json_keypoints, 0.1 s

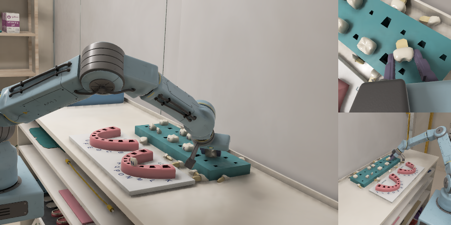R 660 -173 54, 51 50 -70, 70 -71 0, 36. Base. Camera -87 -1200 471, 50 84 -23, 87 -50 6
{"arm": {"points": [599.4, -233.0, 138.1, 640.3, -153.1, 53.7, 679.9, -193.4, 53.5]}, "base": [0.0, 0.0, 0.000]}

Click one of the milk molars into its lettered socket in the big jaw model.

{"arm": {"points": [599.4, -233.0, 147.1, 653.1, -166.1, 62.6, 667.1, -180.4, 62.6]}}
